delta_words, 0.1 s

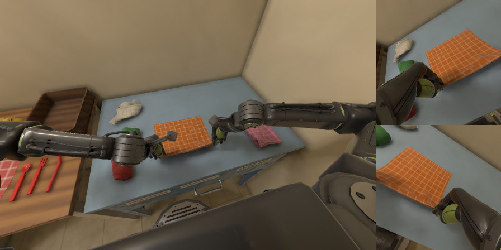R 116 482 279, -10 94 -32, -26 28 92, 0, tips 12 46 122, 21 44 123, 2 52 126, -13 47 121, -27 49 109. L -104 483 223, 24 96 -12, 26 -18 -95, 0, tips 14 -45 124, 22 -52 126, 5 -45 124, -13 -47 122, -27 -49 110. Base. Head -15 52. Camera 1374, 0 79 61, 100 0 0

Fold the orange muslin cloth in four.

R left 3 up 6 away 9 tipaway 0t509537476i497480488m503484492r500500500 L left 4 up 5 away 9 tipnear 2 open 1t507460474i497526486m500510494r500499500l500500500 B500500500 E500500
